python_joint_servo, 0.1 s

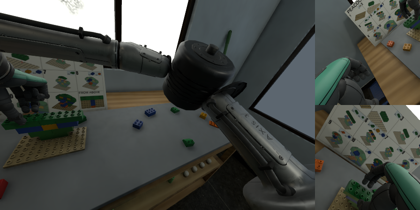R joints 133 1 -93 79 74 -84 81, 595 132 116, 0 0 -100, 100 -2 0, 33, tips 16 21 124, 25 69 125, 7 69 125, -10 43 56, -22 41 51. L joints 144 104 -73 121 100 -98 14, 400 419 217, -1 0 -100, -100 9 1, 53, tips 15 -13 125, 21 -81 125, 4 -81 126, -12 -82 122, -27 -84 109. Torso joints 69. Base. Head -28 12. Camera 260 -44 341, 71 -47 -52, -44 -88 19
right.servo_j([2.326, 0.015, -1.632, 1.382, 1.296, -1.468, 1.411])
right.gripper.move(0.033)
right.move_thumb(0.016, 0.021, 0.124)
right.move_index(0.025, 0.069, 0.125)
right.move_middle(0.007, 0.069, 0.125)
right.move_ring(-0.010, 0.043, 0.056)
right.move_little(-0.022, 0.041, 0.051)
left.servo_j([2.513, 1.820, -1.279, 2.110, 1.745, -1.715, 0.240])
left.gripper.move(0.053)
left.move_thumb(0.015, -0.013, 0.125)
left.move_index(0.021, -0.081, 0.125)
left.move_middle(0.004, -0.081, 0.126)
left.move_ring(-0.012, -0.082, 0.122)
left.move_little(-0.027, -0.084, 0.109)
torso.move(0.069)
base.move(0.000, 0.000, 0.000)
head.move(-0.497, 0.206)

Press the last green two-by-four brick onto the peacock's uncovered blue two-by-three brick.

right.servo_j([2.380, 0.042, -1.601, 1.368, 1.346, -1.498, 1.358])
right.gripper.move(0.053)
right.move_thumb(0.015, 0.011, 0.124)
right.move_index(0.024, 0.081, 0.125)
right.move_middle(0.007, 0.081, 0.125)
right.move_ring(-0.010, 0.041, 0.062)
right.move_little(-0.022, 0.040, 0.054)
left.servo_j([2.512, 1.820, -1.279, 2.111, 1.744, -1.714, 0.241])
left.move_index(0.021, -0.082, 0.126)
